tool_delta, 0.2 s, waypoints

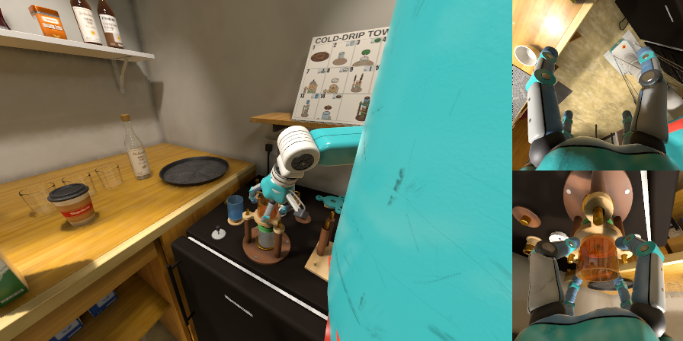R 35 294 396, -21 90 38, -93 -30 21, 68, tips 0 -41 123, 41 0 123, 0 41 123, -41 0 123. L -395 17 34, 0 100 0, 53 0 85, 126, tips 0 73 123, 73 0 123, 0 -73 123, -73 0 123. Base. Head -58 25. Camera 445, 0 42 91, 100 0 0

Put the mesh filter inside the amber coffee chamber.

R500500500500500500503t500498500i501500500m500501500r499500500 L500500500 B500500500
